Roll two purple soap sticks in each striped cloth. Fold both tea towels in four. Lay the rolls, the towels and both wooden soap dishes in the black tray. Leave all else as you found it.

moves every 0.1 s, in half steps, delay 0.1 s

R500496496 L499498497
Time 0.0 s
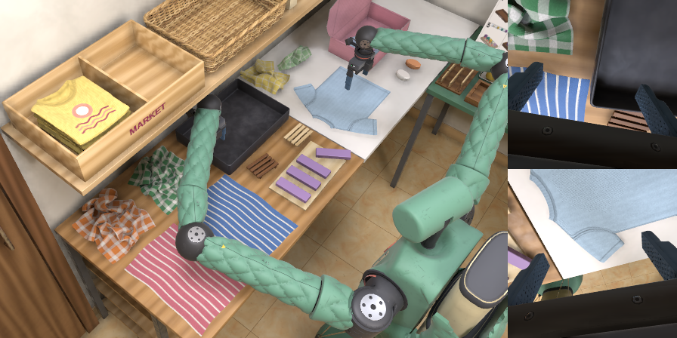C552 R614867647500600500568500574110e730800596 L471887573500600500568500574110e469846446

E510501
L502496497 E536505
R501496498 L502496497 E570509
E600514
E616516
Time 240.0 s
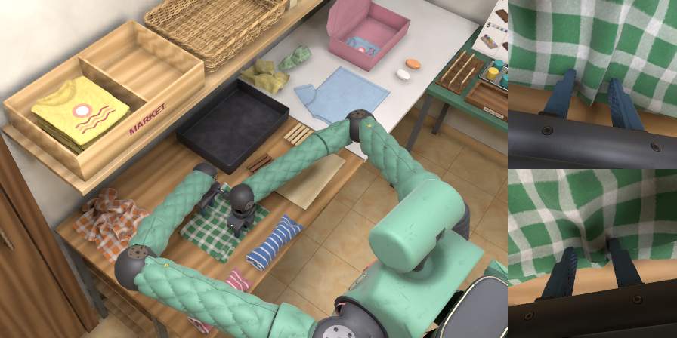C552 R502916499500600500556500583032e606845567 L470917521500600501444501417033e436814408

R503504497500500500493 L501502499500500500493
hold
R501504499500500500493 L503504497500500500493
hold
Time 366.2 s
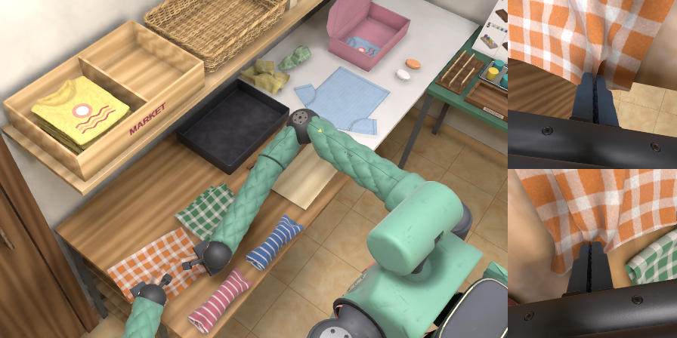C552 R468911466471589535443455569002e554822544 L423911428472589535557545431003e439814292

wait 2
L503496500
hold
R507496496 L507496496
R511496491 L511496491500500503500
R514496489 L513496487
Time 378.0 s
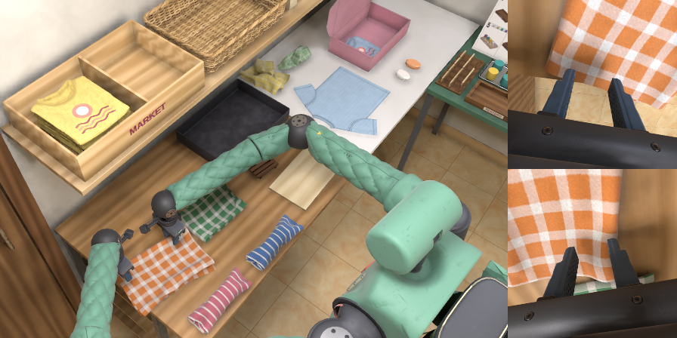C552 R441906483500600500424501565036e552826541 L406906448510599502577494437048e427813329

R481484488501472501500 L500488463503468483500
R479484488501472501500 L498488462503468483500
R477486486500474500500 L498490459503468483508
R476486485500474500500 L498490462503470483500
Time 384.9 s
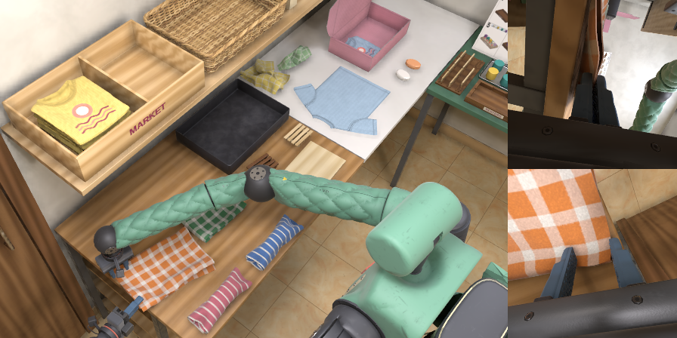C552 R400915456500600500422500438040e519832493 L422912431554510584505401508003e466877285

L501502499
hold
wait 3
R503498500
R503502500
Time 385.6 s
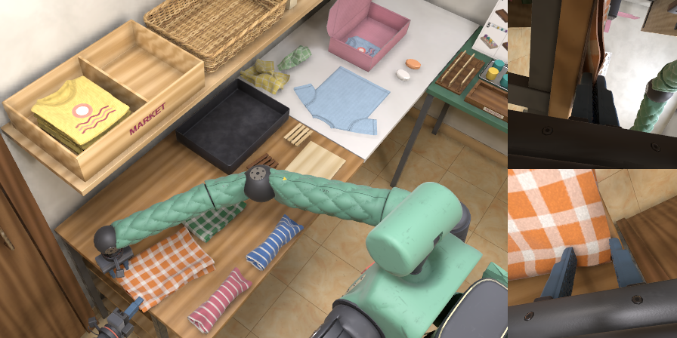C552 R400915456500600500422500438040e519832493 L422913430553510584506401508003e467878285

hold
R504502499
hold
R504500501500500500493
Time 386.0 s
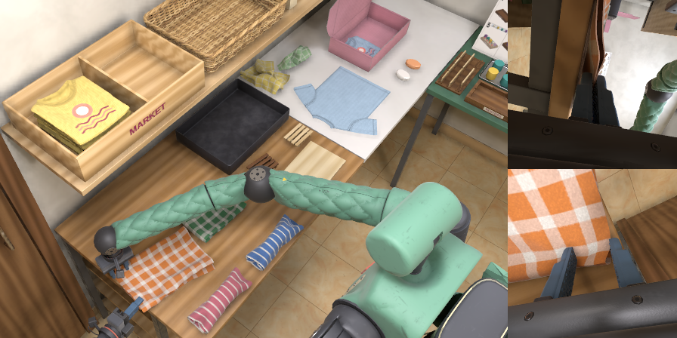C552 R400916456500600500422500438040e519833493 L422913431553510584506401508003e467878285

R504500501
hold
R504502501500500500504
hold
hold
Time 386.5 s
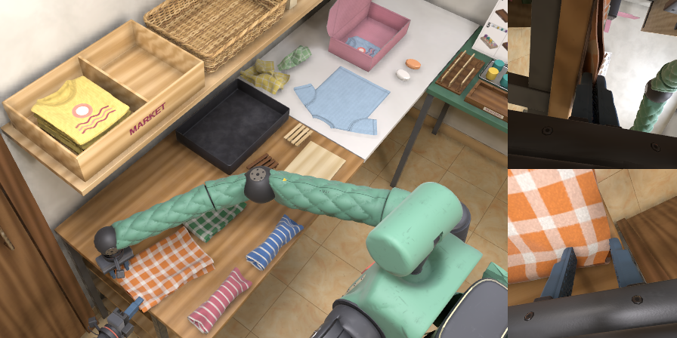C552 R400917456500600500422500438040e519833493 L422913430553510584506401508003e467878285

hold
hold
R504502499500500500504
R506502500
hold
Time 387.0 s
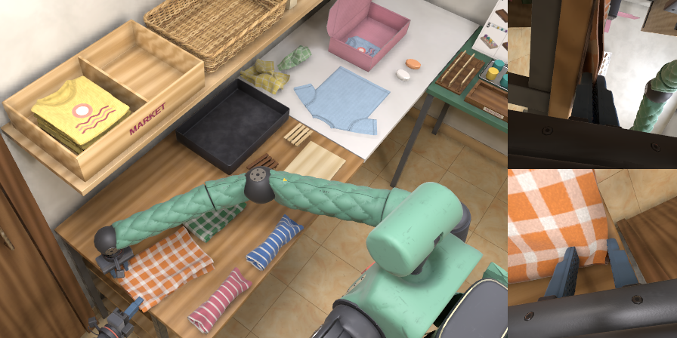C552 R400917456500600500422500438034e519833492 L422913430553510584506401508003e467878285

R504502501500500500490
R504502501500500500493
R504502501500500500503
R504502501501500501495
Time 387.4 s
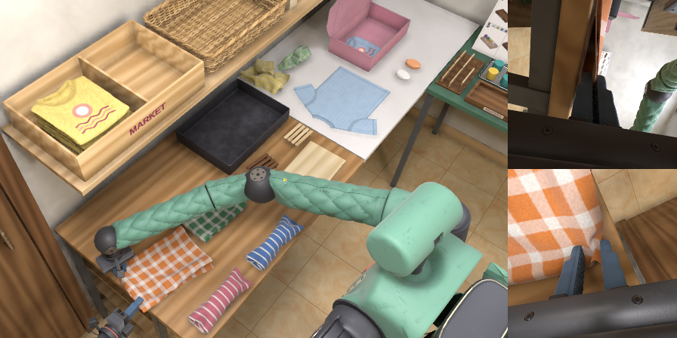C552 R400917456500600500422500438022e519833493 L422913430553510584506401508003e467878285

hold
R506502503500500500493
hold
hold
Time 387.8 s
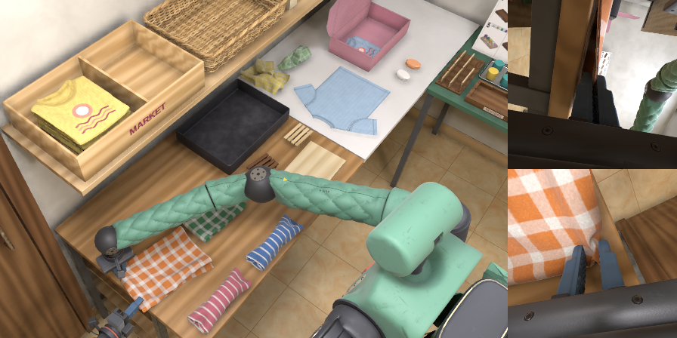C552 R400917456500600500422500438017e519833493 L422913431553510584506401508003e467878286

R504500501
R504502501500500500494
R506502503
hold
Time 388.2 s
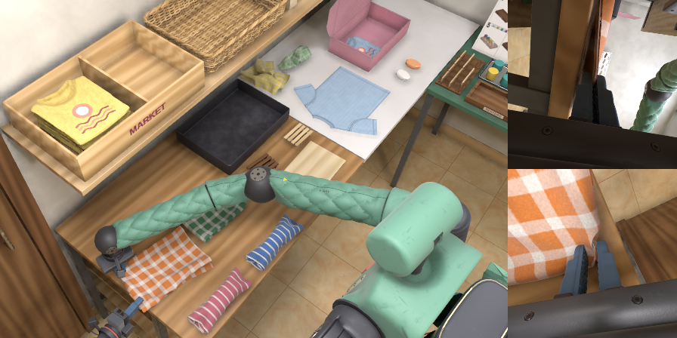C552 R400917456500600500422500438013e519833493 L422913431553510584506401508003e467878285

hold
R504500501501502501495
R506502503
R506502503500500500500
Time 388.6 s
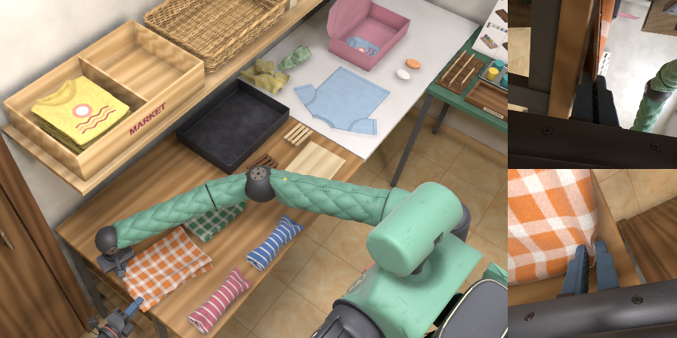C552 R400916456499600500421500438010e519833493 L422913431553510584506401508003e467878285

hold
R503502503500500500495
R503502503500500500495
R504506501
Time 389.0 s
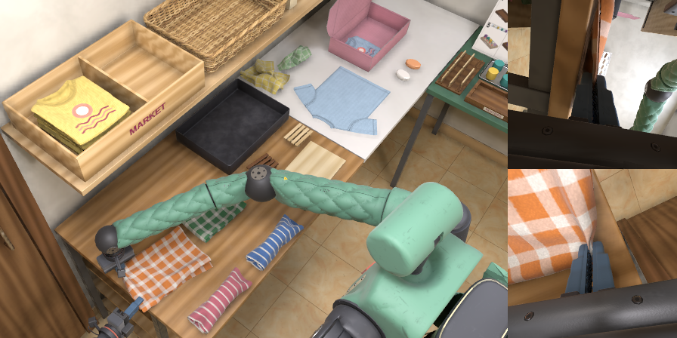C552 R400916456500600500422500438004e520833494 L422913431553510584506401508003e467878286

R504504501
R504502501
R504502501500500500490
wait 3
R504500501
hold
R504502501
